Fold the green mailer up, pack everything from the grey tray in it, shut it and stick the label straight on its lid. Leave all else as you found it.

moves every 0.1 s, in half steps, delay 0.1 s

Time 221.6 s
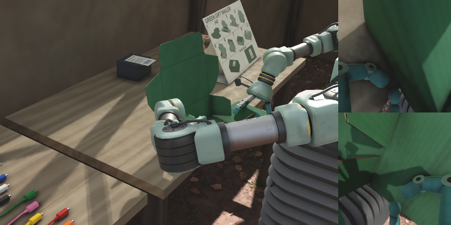C528 R579687588464586464561551561083t500390627i517510608m483510608e664619632 L524687536530582549545442568085t500613625i516491608m484490608e510622438

Rt500499501 Lt500489508
Rt500499500
Rt500500499 Lt500495504
R502484499 L501506497t500498503
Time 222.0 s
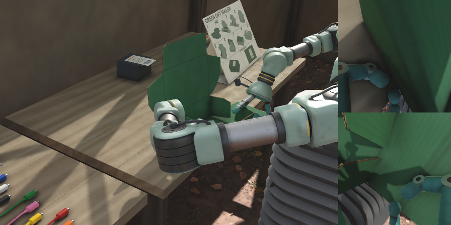C528 R579687588464586464561550561085t500387626i517510608m483510608e664619632 L523688535530582548545443569081t500607630i516491608m484490608e510622438

R501448497t500502500 L502504499497498499500t500500501
R500412500t500503501 L503502501t500503499
R504392502498500501500t500501500 L504498502t500505497
R511392509496498505500t500499500 L502496503t500505496
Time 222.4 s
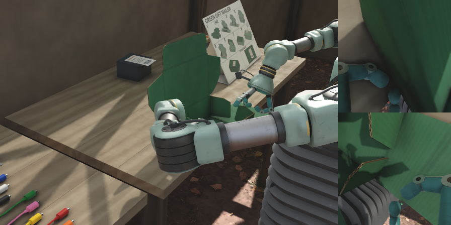C528 R579678588465587465561550561083t500390627i517510608m483510608e665616632 L523688535530583548544444570083t500610628i516491608m484490608e510621438

R526406524491494511500t500498499 L503494505t500501498
R530424530483492518500 L503492505
R519442528476490526500 Lt500497501
R501456519474492532500 Lt500496502
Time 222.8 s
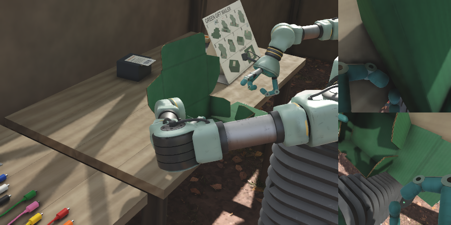C528 R583663592460581458556558559084t500389626i517510608m483510608e674610632 L523687536530583548544444570085t500612626i516491608m484490608e510621439

R481464508471492536500
R470468501471494536500
R463468496470494537500 Lt500502499
R459468494471496539500 Lt500504498
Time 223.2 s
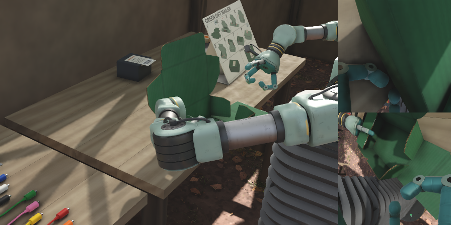C528 R579656594447563443539578550084t500389626i517510608m483510608e681611630 L524687536530583547544444570083t500609627i516491608m484490608e510621440

R458466492471496539500 Lt500504498
R463468491476496533500 Lt500504498
R477476494485498520500 Lt500503498
R489488495 Lt500501500
